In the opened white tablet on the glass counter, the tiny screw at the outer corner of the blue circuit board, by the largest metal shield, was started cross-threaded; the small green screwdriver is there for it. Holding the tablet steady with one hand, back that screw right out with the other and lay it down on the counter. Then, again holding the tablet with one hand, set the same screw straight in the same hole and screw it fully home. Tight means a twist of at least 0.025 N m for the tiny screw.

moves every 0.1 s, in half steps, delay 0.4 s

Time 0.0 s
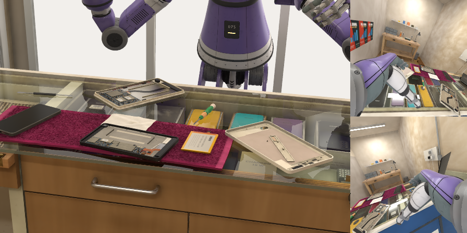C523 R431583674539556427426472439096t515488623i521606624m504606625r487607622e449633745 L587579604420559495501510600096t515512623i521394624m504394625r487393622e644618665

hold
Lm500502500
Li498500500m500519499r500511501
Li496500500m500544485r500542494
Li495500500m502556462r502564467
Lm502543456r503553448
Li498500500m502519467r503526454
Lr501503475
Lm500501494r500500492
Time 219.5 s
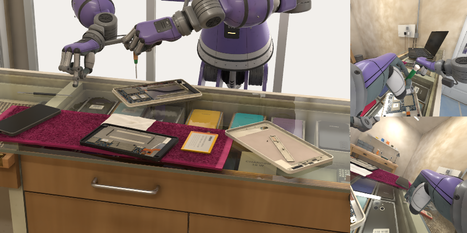C523 R437628598486582445454445430000t521544580i518546624m506543574r490540566e429576708 L474607604448575540578522559002t518466606i519442607m506456565r490458558e582575636

L476520508530482508500e490524502
L484524504526484506500
L492522500518488506500
L498514498510494504500
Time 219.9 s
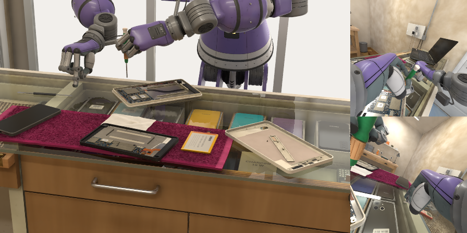C523 R437628598486582445454445430000t521544580i518546624m506543574r490540566e429576708 L468608607438562548568512573002t518466606i519442607m506456565r490458558e580577637

hold
hold
hold
hold
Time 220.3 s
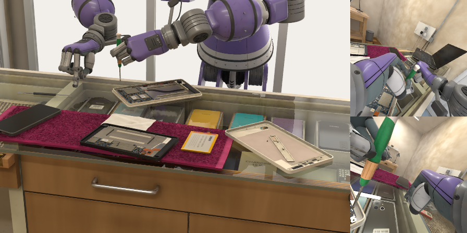C523 R437628598486582445454445430000t521544580i518546624m506543574r490540566e428576708 L464611608429550550558501581002t518466606i519442607m506456565r490458558e578582637

L502506498
L502514498
L502516500
L500514500
L500510500
L500506500
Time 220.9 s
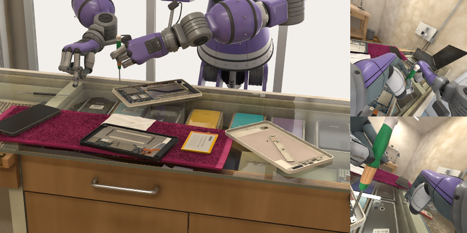C523 R437628598486582445454445430000t521544580i518546624m506543574r490540566e428576708 L464613608429549551558500581002t518466606i519442607m506456565r490458558e578583637

hold
hold
hold
hold
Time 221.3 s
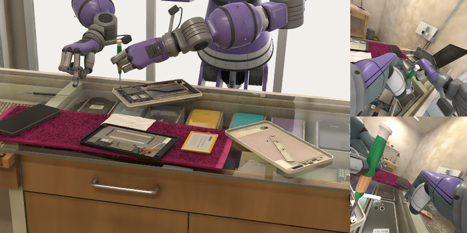C523 R437628598486582445454445430000t521544580i518546624m506543574r490540566e428576708 L464616608429549551558500581002t518466606i519442607m506456565r490458558e578585637

hold
L502502502498494502500
L504504502498490506500
L506504504496490510500
L506504504496490510500
L506504504496488508500
L506502506498490508500
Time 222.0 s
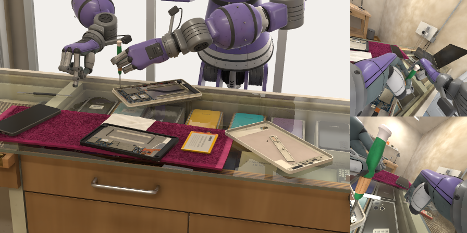C523 R437628598486582445454445430000t521544580i518546624m506543574r490540566e429576708 L464616608428548550557500582002t518466606i519442607m506456565r490458558e579585637

L504502504498494506500
hold
L500500500
hold
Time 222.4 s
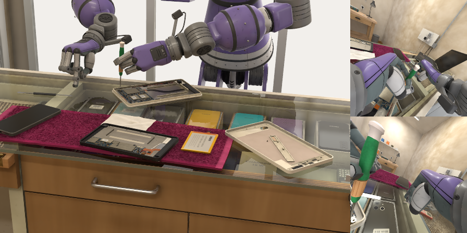C523 R437628598486582445454445430000t521544580i518546624m506543574r490540566e428576708 L465617608421545542550506587002t518466606i519442607m506456565r490458558e583584636

hold
L502500500
L502500502
L504500502
L504500502
L504500502
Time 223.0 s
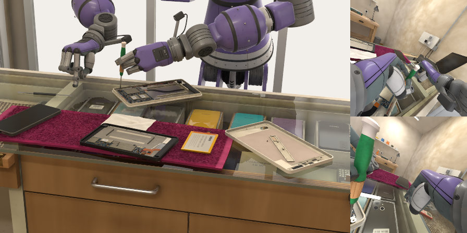C523 R437628598486582445454445430000t521544580i518546624m506543574r490540566e428576708 L465617609419543540547508588002t518466606i519442607m506456565r490458558e584583636

L504500502
L506500502
L506500502
hold
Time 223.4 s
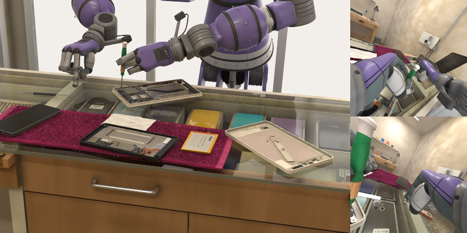C523 R437628598486582445454445430000t521544580i518546624m506543574r490540566e428576708 L466617609419543540547508588002t518466606i519442607m506456565r490458558e585583636

hold
hold
hold
hold
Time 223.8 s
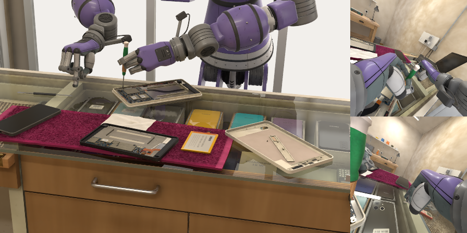C523 R437628598486582445454445430000t521544580i518546624m506543574r490540566e428576708 L467617610419543539547508588002t518466606i519442607m506456565r490458558e586582636

hold
L502500502
hold
L504500502
hold
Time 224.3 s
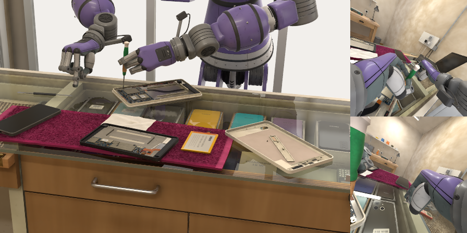C523 R437628598486582445454445430000t521544580i518546624m506543574r490540566e428576708 L467617610419543540547508588002t518466606i519442607m506456565r490458558e586582636

L502498502
hold
L500500500
L498500498t501497499i500503499
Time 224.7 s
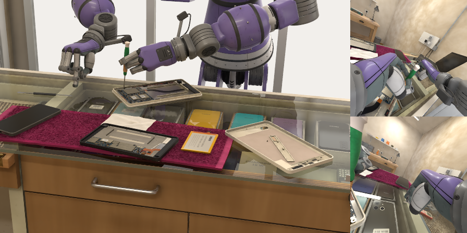C523 R437628598486582445454445430000t521544580i518546624m506543574r490540566e428576708 L468617610419543540547508588002t518466606i519442607m506456565r490458558e586582636

L496500498
hold
hold
hold
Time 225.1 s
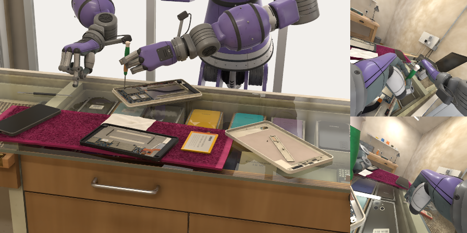C523 R437628598486582445454445430000t521544580i518546624m506543574r490540566e428576708 L468617610419543540547508588002t518466606i519442607m506456565r490458558e587581635

hold
hold
L500498500
hold
L500496498
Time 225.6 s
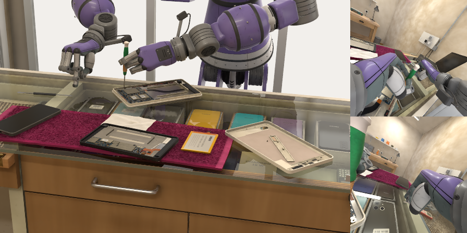C523 R437628598486582445454445430000t521544580i518546624m506543574r490540566e428576708 L467617610419543540547508588002t518466606i518442608m506456565r490458558e586582636

L500496498
hold
hold
hold
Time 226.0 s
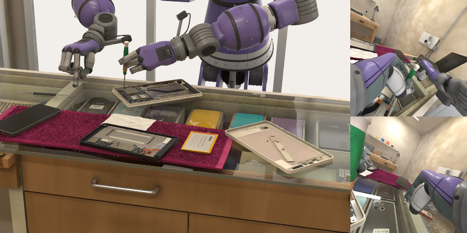C523 R437628598486582445454445430000t521544580i518546624m506543574r490540566e428576708 L467617610419543540547508588002t518466606i518442608m506456565r490458558e586581636

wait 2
L500502500
hold
L500504500
hold
L502502502
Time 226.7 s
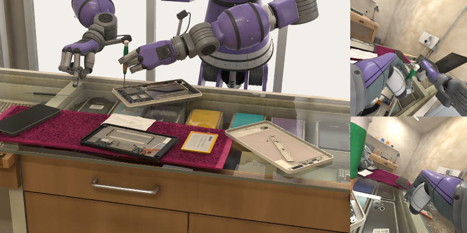C523 R437628598486582445454445430000t521544580i518546624m506543574r490540566e428576708 L467616610419543540547508588002t518466606i518442608m506456565r490458558e586581636

hold
hold
L502500500
hold
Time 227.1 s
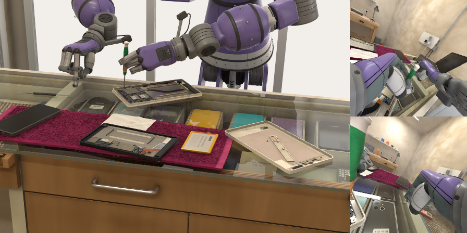C523 R437628598486582445454445430000t521544580i518546624m506543574r490540566e428576708 L467617610419543540547508588002t518466606i518442608m506456565r490458558e586582636

L502500500
hold
hold
hold
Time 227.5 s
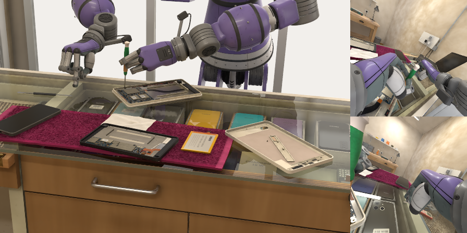C523 R437628598486582445454445430000t521544580i518546624m506543574r490540566e428576708 L468617610419543540547508588002t518466606i518442608m506456565r490458558e587581636

L498500500
L498498500
L498498500
L498498498
L498498498
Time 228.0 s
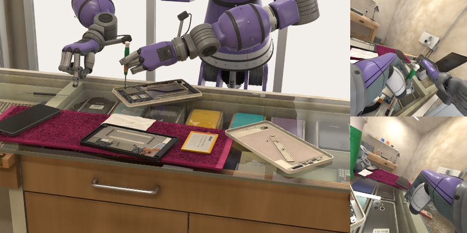C523 R437628598486582445454445430000t521544580i518546624m506543574r490540566e428576708 L468617610419543540547508588002t518466606i518442608m506456565r490458558e587581635

L498498500
hold
hold
hold
